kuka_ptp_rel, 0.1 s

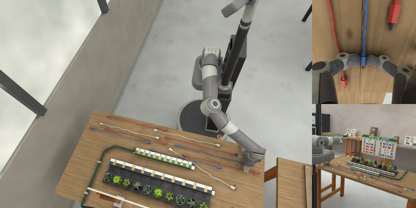R joints -91 93 66 67 120 -79 92, -300 563 3, 0 -1 -100, -6 -100 1, 11, tips 0 -19 157, 30 120 161, 0 15 159, -30 120 161. Torso joints 901. Base. Camera 109 1033 1547, 19 -47 -86, -97 -23 -9

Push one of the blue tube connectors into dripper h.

PTP_REL {A1 0.09, A2 -0.42, A3 -0.04, A4 0.37, A5 0.19, A6 -0.18, A7 0.29}
GRIP(0.0)
